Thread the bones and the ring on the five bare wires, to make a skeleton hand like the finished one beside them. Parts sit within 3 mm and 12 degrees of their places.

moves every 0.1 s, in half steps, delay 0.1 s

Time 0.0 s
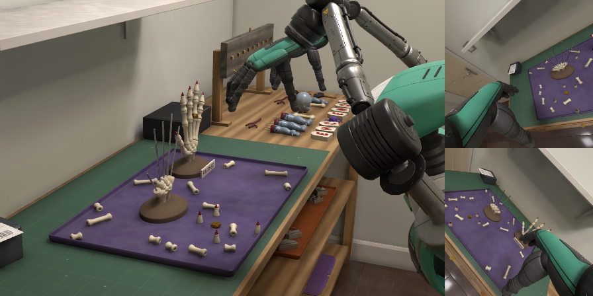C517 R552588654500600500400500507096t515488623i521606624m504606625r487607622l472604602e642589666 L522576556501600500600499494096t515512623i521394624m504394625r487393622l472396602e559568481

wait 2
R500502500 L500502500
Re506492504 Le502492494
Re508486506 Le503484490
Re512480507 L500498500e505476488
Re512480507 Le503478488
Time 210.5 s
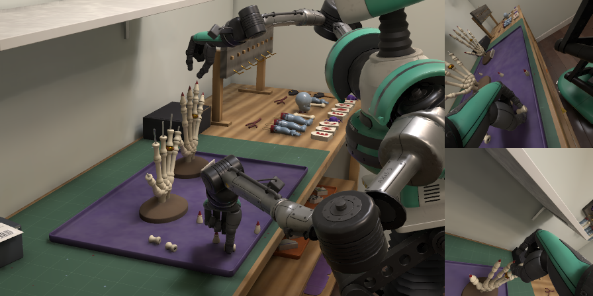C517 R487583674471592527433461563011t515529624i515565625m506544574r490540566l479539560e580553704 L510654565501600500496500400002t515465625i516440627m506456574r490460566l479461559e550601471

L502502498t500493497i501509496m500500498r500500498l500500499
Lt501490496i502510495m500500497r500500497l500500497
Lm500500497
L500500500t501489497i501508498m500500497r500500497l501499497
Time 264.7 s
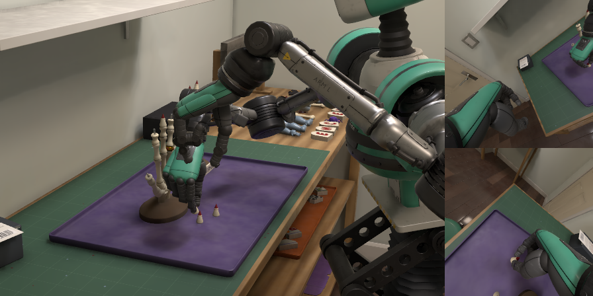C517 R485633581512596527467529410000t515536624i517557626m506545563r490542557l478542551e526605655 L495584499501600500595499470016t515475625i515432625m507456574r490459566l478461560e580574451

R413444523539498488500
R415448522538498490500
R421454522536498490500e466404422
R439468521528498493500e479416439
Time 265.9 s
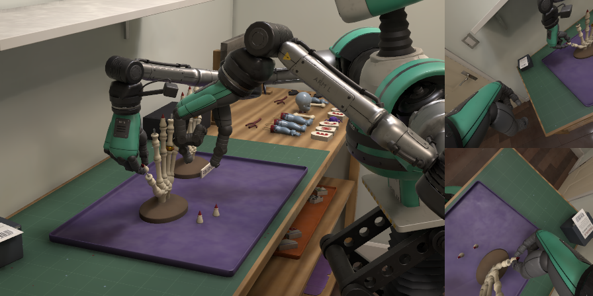C517 R461619590522577560473564428000t515536624i517557626m506546563r490542556l478542551e515580635 L495584499501600500595499470016t515475625i515432625m507456574r490459566l478461560e580574451

R502506506492500502500e501502528
R504506508e501496524
R502508508498500502500e501496518
R502508506t502508498r499501499
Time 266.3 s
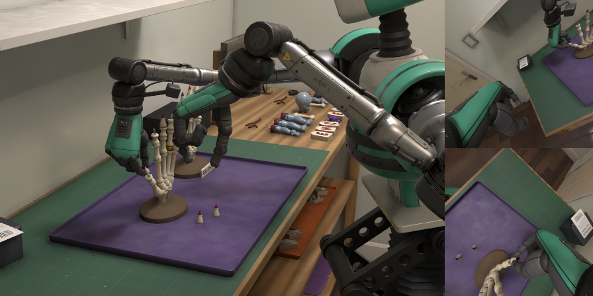C517 R461620591521579557472561426000t515536624i517557626m506546563r490542556l478542551e515580639 L495584499501600500595499470016t515475625i515432625m507456574r490459566l478461560e580574451

R504508506
R504508508
R502508508
R502508508
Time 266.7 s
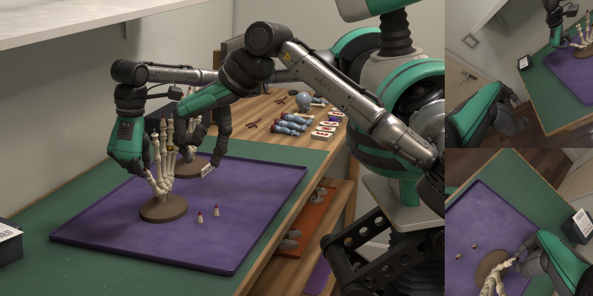C517 R462622593521580557472560425001t515536624i517557626m506546563r489543556l478542551e515581641 L495584499501600500595499470016t515475625i515432625m507456574r490459566l478461560e581573451

R502506504
hold
hold
hold
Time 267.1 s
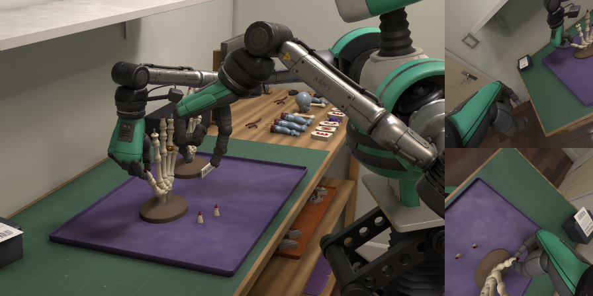C517 R462623593521580557472560425001t515536624i517557626m506546563r489543556l478542551e515582642 L495584499501600500595499470016t515475625i515432625m507456574r490459566l478461560e581573451

Rt501505499i500496499
Rt500501500i500501500
Rt500499500
Rt500498500i500502500
Rt500498500i500502500
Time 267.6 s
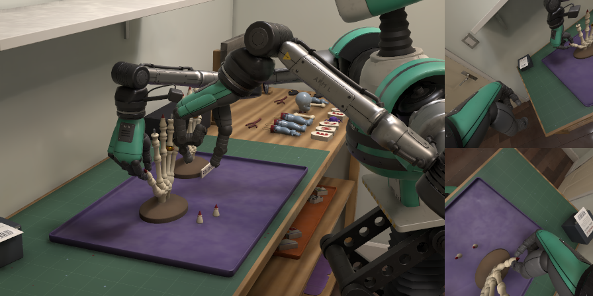C517 R462623593521580557472560425002t515534625i517558626m506546563r489543556l478542551e515582642 L495584499501600500595499470016t515475625i515432625m507456574r490459566l478461560e581573451

Rt500497500i499503500
Rt500493500i499508500m500498503r500499504l501498502
Rt500493500i499508500m500499503l500499503
Rm500500506r500498507l501498506
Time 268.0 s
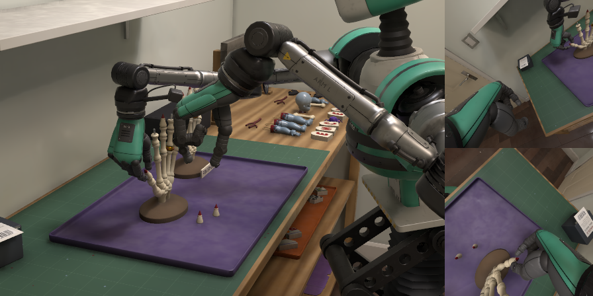C517 R462623593521580557472560425010t515529625i516564626m507544564r490542558l478541552e515582642 L495584499501600500595499470016t515475625i515432625m507456574r490459566l478461560e581573451

Rm500500504l500500504
Rm500497505r500501503l500500502
Rm500498504r500500502l500500502
Rm500500505r500500502
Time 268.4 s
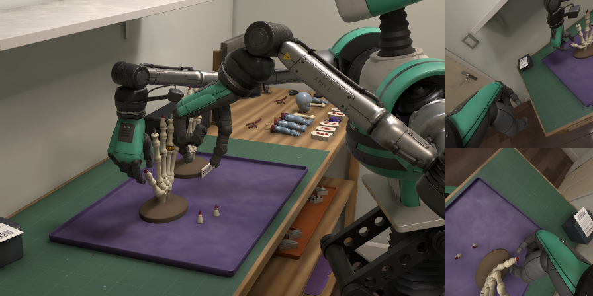C517 R462623593521580557472560425015t515526625i516568626m507543570r490541563l478540557e515582642 L495584499501600500595499470016t515475625i515432625m507456574r490459566l478461560e581573451

hold
R498494498l501500501
R495484490r500499501
R486478499500496500500
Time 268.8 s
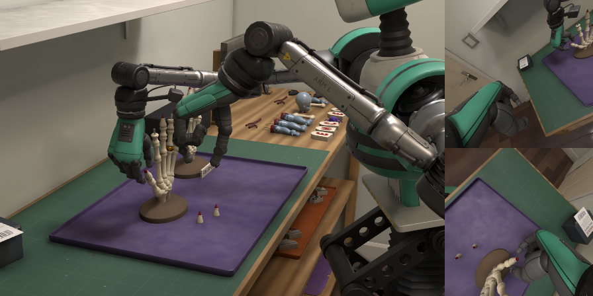C517 R462622593521580557472560425015t515525625i516568626m507543574r490541565l478540559e515581641 L495584499501600500595499470016t515475625i515432625m507456574r490459566l478461560e581573451

R471480526496492498500l500499501
R465490556494482496500
R468502576490472497500
R478510587490464497500
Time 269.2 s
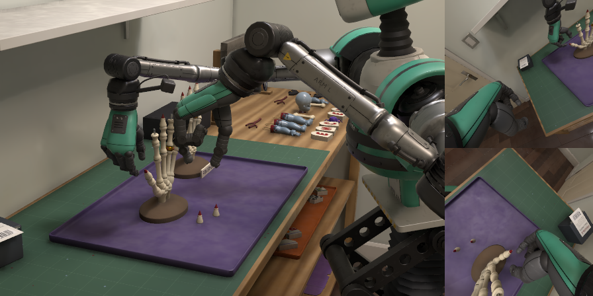C517 R457619597518581556478559422015t515525625i516568626m507543574r490540566l478539559e515579641 L495584499501600500595499470016t515475625i515432625m507456574r490459566l478461560e581573451

R491514591490460497500
R496520586488460497500
R496530578484464493500
R498536574484464491500
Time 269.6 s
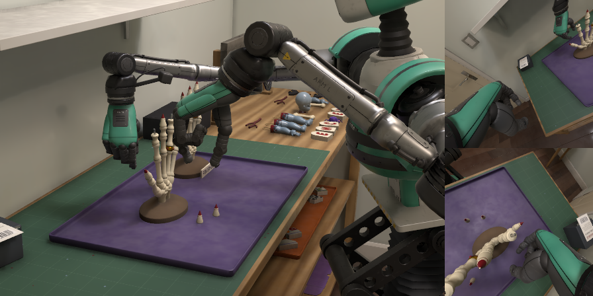C517 R453623617504585552504552414015t515525625i516568626m507543574r490540566l478539560e518583654 L495584499501600500595499470016t515475625i515432625m507456574r490459566l478461560e581573451

R504534578486462495500
R516528577488462495500e521510553
R526520569486462493500
R529516559486464491500
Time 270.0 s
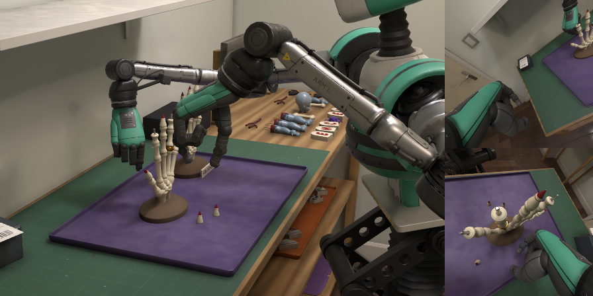C517 R455630632496590543530542414015t515525625i516568626m507543574r490540566l478539560e522585664 L495584499501600500595499470016t515475625i515432625m507456574r490459566l478461560e580574451

R529518553483466489500
R529520551483466487500
R531524550481466485500
R532528546483464487500
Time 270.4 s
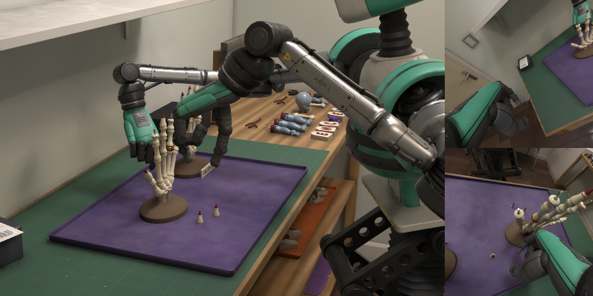C517 R461634642494595530554528420015t515525625i516568626m507543574r490540566l478539560e525588670 L495584499501600500595499470016t515475625i515432625m507456574r490459566l478461560e580574451

R534534546483464489500
R528532537484464493500
R517526521484464493500
R506518508486462493500
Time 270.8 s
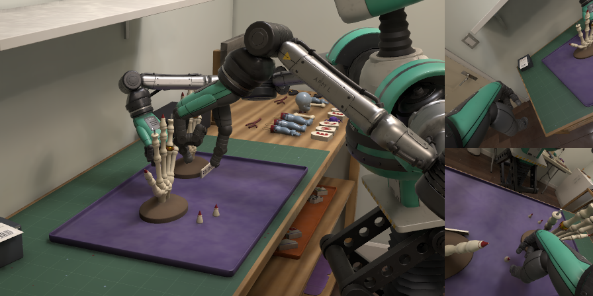C517 R467641650495598517574515434015t515525625i516568626m507543574r490540566l478539560e528591672 L495584499501600500595499470016t515475625i515432625m507456574r490459566l478461560e580574451

R502508502486462491500e481488475
R500502502486464493500e481478477
R498498502486466495500e481474477
R500498502488474495500e483476481
